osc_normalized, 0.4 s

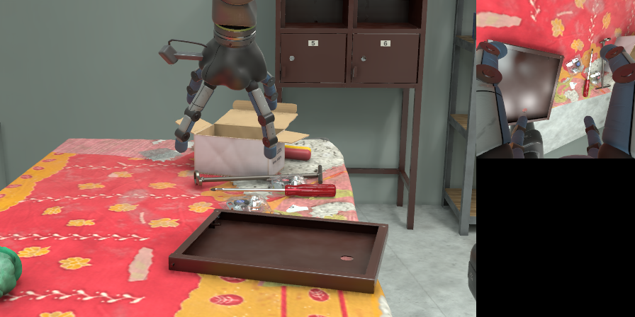R 512 -97 196, 9 -38 -92, -69 -69 22, 150, tips 0 -94 141, 89 0 143, 0 89 143, -89 0 143. Camera 420 976 431, 7 -96 -26, -100 -7 0

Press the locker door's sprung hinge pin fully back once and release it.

[0.111, 0.105, -0.304, 0.202, 0.137, 0.302, -1.00, 0.000, -0.042, -0.015, 0.069, 0.000, -0.030, 0.000, 0.069, -0.030, -0.069, 0.000, -0.030]
